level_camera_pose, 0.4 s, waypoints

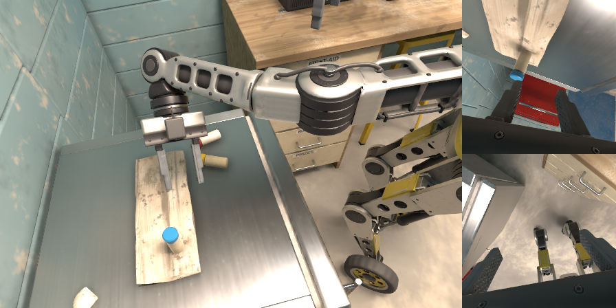R 196 329 668, 0 100 0, 53 0 84, 110. L -121 441 292, 12 68 -72, 95 13 28, 48. Camera 1414, -6 78 62, 100 8 0
R549582417500600500553500584110 L470610323512568428595513528048

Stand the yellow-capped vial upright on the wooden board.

L475613338528580447575516565042
